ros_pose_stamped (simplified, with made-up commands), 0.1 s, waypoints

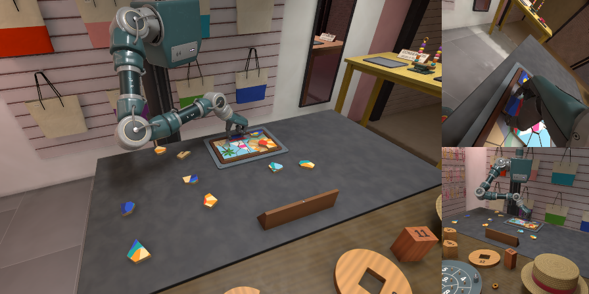R 308 89 22, 0 1 -100, 45 90 1, 28, tips 15 15 124, 15 71 126, 6 45 64, -10 41 58, -22 41 52. Base. Camera 806 -601 562, -53 62 -58, 77 64 -3
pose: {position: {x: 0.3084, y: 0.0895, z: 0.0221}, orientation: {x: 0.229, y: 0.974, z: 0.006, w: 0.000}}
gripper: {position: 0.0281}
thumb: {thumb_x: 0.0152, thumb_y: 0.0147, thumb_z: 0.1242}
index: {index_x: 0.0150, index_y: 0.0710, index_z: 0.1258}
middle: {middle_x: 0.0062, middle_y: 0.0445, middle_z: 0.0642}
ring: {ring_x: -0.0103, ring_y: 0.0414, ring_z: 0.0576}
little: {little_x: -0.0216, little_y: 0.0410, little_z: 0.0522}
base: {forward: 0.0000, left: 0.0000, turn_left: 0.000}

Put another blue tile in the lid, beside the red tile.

pose: {position: {x: 0.3083, y: 0.0895, z: 0.0220}, orientation: {x: 0.229, y: 0.974, z: 0.006, w: 0.001}}
gripper: {position: 0.0330}
thumb: {thumb_x: 0.0148, thumb_y: 0.0107, thumb_z: 0.1243}
index: {index_x: 0.0147, index_y: 0.0747, index_z: 0.1259}
middle: {middle_x: 0.0062, middle_y: 0.0445, middle_z: 0.0647}
ring: {ring_x: -0.0098, ring_y: 0.0400, ring_z: 0.0589}
little: {little_x: -0.0211, little_y: 0.0409, little_z: 0.0522}
base: {forward: -0.0001, left: 0.0001, turn_left: 0.000}
